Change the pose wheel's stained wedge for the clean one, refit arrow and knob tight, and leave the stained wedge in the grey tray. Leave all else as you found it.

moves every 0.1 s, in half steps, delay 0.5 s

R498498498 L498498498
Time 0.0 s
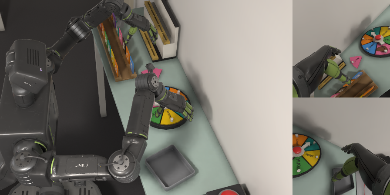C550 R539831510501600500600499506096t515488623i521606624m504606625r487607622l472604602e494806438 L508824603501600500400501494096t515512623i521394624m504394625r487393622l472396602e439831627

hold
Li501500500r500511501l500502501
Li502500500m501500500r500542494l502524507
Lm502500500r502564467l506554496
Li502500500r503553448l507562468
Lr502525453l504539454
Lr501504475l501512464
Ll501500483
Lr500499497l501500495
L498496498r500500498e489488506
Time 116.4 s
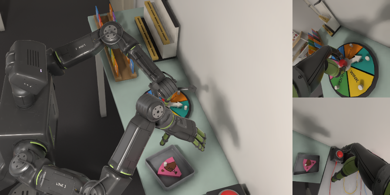C550 R539792451501600500600499506096t515488623i521606624m504606625r487607622l472604602e477791404 L534859550500600500493500400022t516470623i523433625m505434624r490460559l479461554e480790577

L502502502498600500500r499499499
L500500502498594500500e454530563
L500500500498588500500
L502500500498580500500
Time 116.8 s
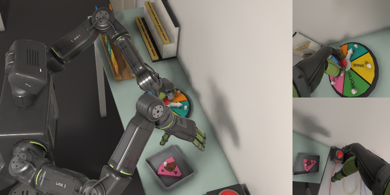C550 R539792452501600500600499506096t515488623i521606624m504606625r487607622l472604602e477791404 L534859551500600501426500433022t516470623i523433625m505434624r490459557l479459552e471788593

L500500500496574499500
L500500498496572499500
L500500498498574500500e508564514
L500500498498576500500e519582506
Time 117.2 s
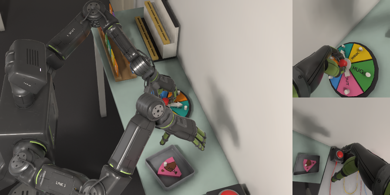C550 R539793452501600500600499506096t515488623i521606624m504606625r487607622l472604602e477791404 L534859551500600501400500501022t515470623i524433625m505434624r490458556l478459551e461792608

L500500498498580500500e530582491
L498500498498590500500
L496500497498598502500t499471488m501510496r500499500
L495500495500602502500
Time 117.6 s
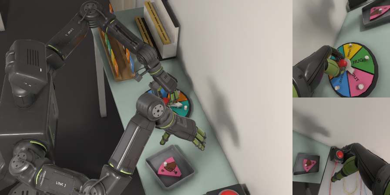C550 R539792452501600500600499506096t515488623i521606624m504606625r487607622l472604602e477791404 L534859551500600501417500555022t515470623i524433625m505434624r490458556l478459551e457799614

L493498495498586502500t494472488i498516495
L493498495498546502500
L489498496499516504500t490473488
hold
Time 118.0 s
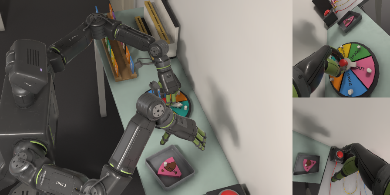C550 R539792452501600499600499506096t515488623i521606624m504606625r487607622l472604602e477791404 L534859552501600501463500593021t519470623i523432625m505436624r490458556l478459551e463814613

Lt488473488i500517495m501507497
Lt495485495i500509497m501504498
Lt499499500i500501500m500501500
Lt500502500i499498500m500498500
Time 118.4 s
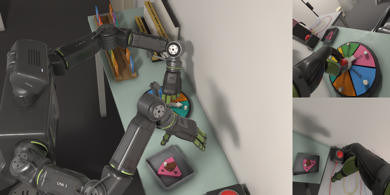C550 R540793452501600500600499506096t515488623i521606624m504606625r487607622l472604602e477791404 L535859552501600500517500599020t524469623i522431625m505438623r490457556l478459551e473818602

Lt499504500i500496500m500496500
Lt498507500i500493500m501493500r500501502l500501501
Lt494508501i501495501m501492501l500501503
Lt493506501i501500500m501492501r500502506l501503504
L500498500500500500500t494503501i501502500m501496501r500501504l501501505
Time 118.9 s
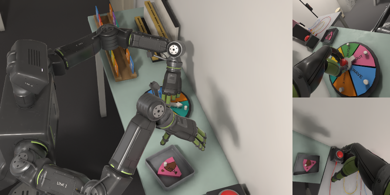C550 R539793452501600500600499506096t515488623i521606624m504606625r487607622l472604602e477791404 L535859552501600500518500598022t525470623i522431625m505437624r490457556l478459551e473818602

L498488500t496503500i501500500m500497501
L498466500r500500502l500500503
L491444502500494500500t499506500i501494500m500494500r500500502e491470506
L477430504500478500500r500500502l500500502
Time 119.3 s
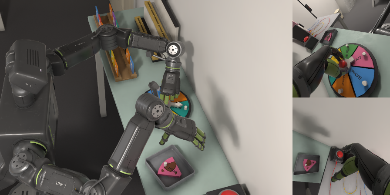C550 R539792452501600500600499506096t515488623i521606624m504606625r487607622l472604602e477791404 L534859552500600500519500598037t521478624i522424626m506429624r490458558l478460553e473818601

L459430511502460500500t500507500i500493500m500493500r500500502
L447444515500448500500m500496500r500500502l501500502
L440458517500440500500t500506500i500495500m500495500
L438462517500438502500e416478562
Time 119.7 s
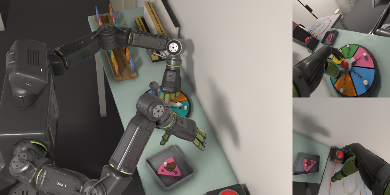C550 R539793452501600500600499506096t515488623i521606624m504606625r487607622l472604602e477791404 L534854552500600500519500598042t516481624i523425626m506425625r490459562l478461557e473817601

L443464514498440502500t500505500i500496500m500496500r500501501
L449470511498448500500i500497500m500497500
L462480509500462500500
L481488505500482502500
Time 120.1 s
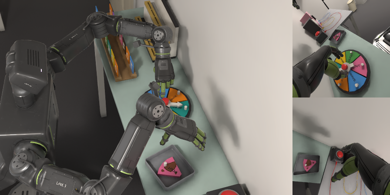C550 R539792452501600500600499506096t515488623i521606624m504606625r487607622l472604602e477791404 L525842554501600500487500599056t515488624i524418625m506418625r490459565l479461559e464810612

hold
hold
L498498498
hold
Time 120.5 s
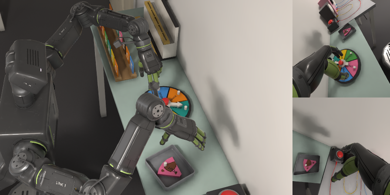C550 R539792452501600500600499506096t515488623i521606624m504606625r487607622l472604602e477791404 L513835558501600500448501585065t515493624i524413625m506413625r490460566l479461560e447806623

hold
hold
hold
hold
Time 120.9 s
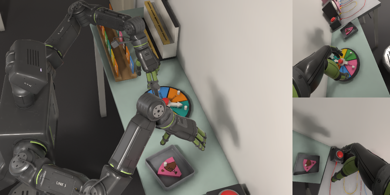C550 R539793452501600500600499506096t515488623i521606624m504606625r487607622l472604602e477791404 L512834558500600500444500583066t515494624i524413625m506413625r490460566l479461560e444806624

hold
hold
hold
hold
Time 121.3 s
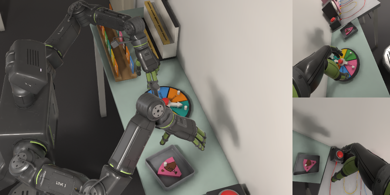C550 R539792452501600500600499506096t515488623i521606624m504606625r487607622l472604602e477791404 L512834558500600500444500583066t515494624i524413625m506413625r490460566l479461560e445806624

hold
hold
hold
hold
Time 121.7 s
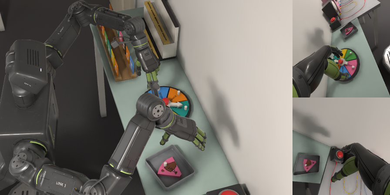C550 R539792452501600500600499506096t515488623i521606624m504606625r487607622l472604602e477791404 L512834558500600500444500583066t515494624i524413625m506413625r490460566l479461560e445806624

hold
hold
hold
hold
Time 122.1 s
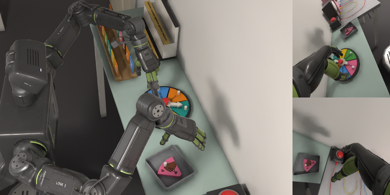C550 R539792452501600500600499506096t515488623i521606624m504606625r487607622l472604602e477791404 L512834558500600500444500583066t515494624i524413625m506413625r490460566l479461560e445806624

done
